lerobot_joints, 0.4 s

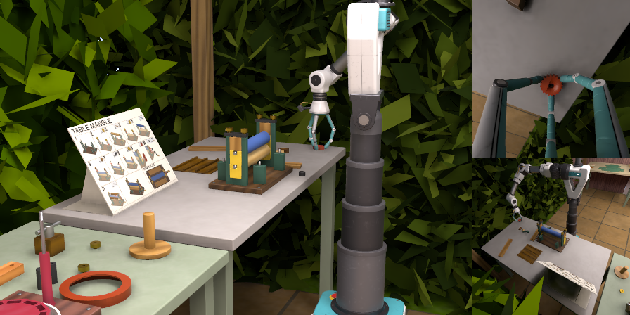R joints 67 94 -113 80 -79 45 -99, 277 -643 12, 0 0 -100, -16 -99 0, 42, tips 0 -27 199, 24 14 199, -23 13 199. Torso joints 475. Base. Camera -250 2086 634, 31 -92 -24, -95 -31 -1
{"j1.pos": 67.1, "j2.pos": 93.7, "j3.pos": -112.6, "j4.pos": 80.3, "j5.pos": -78.7, "j6.pos": 45.4, "j7.pos": -98.9, "grip.pos": 24, "thumb_x.pos": 0.0, "thumb_y.pos": -27.1, "thumb_z.pos": 198.8, "index_x.pos": 24.1, "index_y.pos": 13.6, "index_z.pos": 198.9, "middle_x.pos": -23.3, "middle_y.pos": 13.3, "middle_z.pos": 198.9, "t1.pos": 475.0, "forward.pos": 0.0, "left.pos": 0.0, "turn_left.pos": 0.0}

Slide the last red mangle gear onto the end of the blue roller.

{"j1.pos": 67.5, "j2.pos": 94.3, "j3.pos": -111.9, "j4.pos": 81.0, "j5.pos": -79.5, "j6.pos": 46.5, "j7.pos": -98.4, "grip.pos": 15, "thumb_x.pos": 0.0, "thumb_y.pos": -20.1, "thumb_z.pos": 196.7, "index_x.pos": 13.7, "index_y.pos": 7.4, "index_z.pos": 195.7, "middle_x.pos": -13.0, "middle_y.pos": 7.8, "middle_z.pos": 195.8, "t1.pos": 475.0, "forward.pos": 0.0, "left.pos": 0.1, "turn_left.pos": 0.0}
